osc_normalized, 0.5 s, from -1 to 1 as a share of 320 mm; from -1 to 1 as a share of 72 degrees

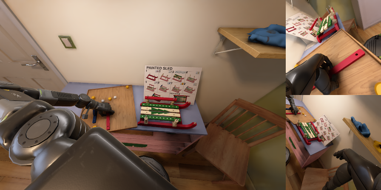R 470 -399 410, 0 0 -100, 57 82 0, 96, tips 15 -12 123, 21 106 124, 4 106 125, -13 107 122, -28 104 102. L 208 473 1, 0 0 -100, -74 67 0, 7, tips 18 -31 106, 18 -62 108, 6 -43 65, -9 -40 58, -21 -40 53. Base. Head 34 49. Camera 55 44 659, 54 37 -75, 57 -82 0

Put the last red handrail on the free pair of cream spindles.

[0.000, 0.001, 0.000, 0.000, 0.000, 0.000, -1.00, 0.000, 0.000, 0.000, 0.000, 0.000, 0.000, 0.000, 0.000, 0.000, 0.000, 0.000, 0.000, 0.000, 0.000, 0.000, 0.103, -0.255, 0.163, 0.002, -0.001, -0.308, 1.00, 0.000, 0.000, 0.000, 0.000, 0.000, 0.000, 0.000, -0.003, -0.006, -0.003, -0.005, -0.006, -0.001, -0.003, -0.003, 0.000, 0.000, 0.000, 0.000, 0.000]
